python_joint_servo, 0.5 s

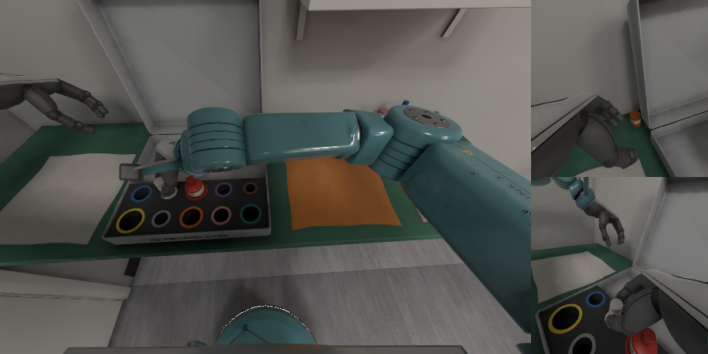R joints 100 1 -84 105 -131 63 -88, 440 211 63, -23 47 -85, 89 46 1, 17, tips 16 30 125, 21 62 125, 4 61 126. L joints 101 85 -71 102 97 -55 36, 583 393 123, 8 -49 -87, -99 -17 0, 53, tips 15 -13 124, 21 -81 125, 4 -81 126. Torso joints 115. Base. Camera 235 0 374, 59 0 -81, 0 -100 0
right.servo_j([1.742, 0.013, -1.464, 1.833, -2.282, 1.093, -1.531])
right.gripper.move(0.017)
right.move_thumb(0.016, 0.030, 0.125)
right.move_index(0.021, 0.062, 0.125)
right.move_middle(0.004, 0.061, 0.126)
left.servo_j([1.765, 1.478, -1.243, 1.781, 1.699, -0.956, 0.625])
left.gripper.move(0.053)
left.move_thumb(0.015, -0.013, 0.124)
left.move_index(0.021, -0.081, 0.125)
left.move_middle(0.004, -0.081, 0.126)
torso.move(0.115)
base.move(0.000, 0.000, 0.000)

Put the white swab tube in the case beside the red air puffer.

right.gripper.move(0.033)
right.move_thumb(0.016, 0.021, 0.125)
right.move_index(0.021, 0.072, 0.126)
right.move_middle(0.004, 0.072, 0.126)
left.gripper.move(0.054)
left.move_index(0.021, -0.082, 0.125)
